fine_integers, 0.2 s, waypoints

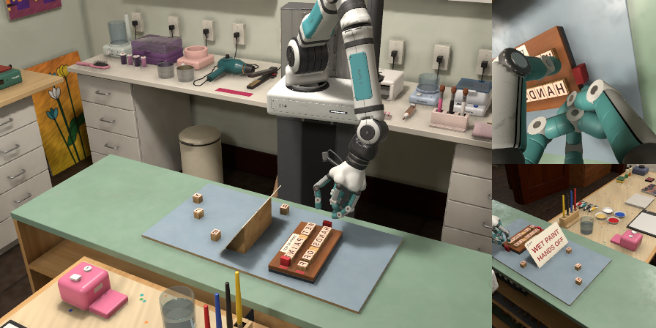R 477 195 78, 23 -35 -91, -7 92 -38, 30, tips 0 -36 147, -14 4 118, 10 13 147, -10 13 147, 20 7 91. Base. Camera 1795 496 927, -82 -34 -46, -37 93 -4
47666,19479,7769,-1710,28738,-5482,3006,0,-3642,14655,-1400,419,11835,959,1331,14685,-969,1306,14686,1995,704,9134,0,0,0

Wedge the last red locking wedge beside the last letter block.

47676,19573,7582,-1234,30488,-3033,2999,0,-3656,14659,-1671,533,11477,959,1342,14682,-945,1267,14715,1965,655,9300,-3,18,-1
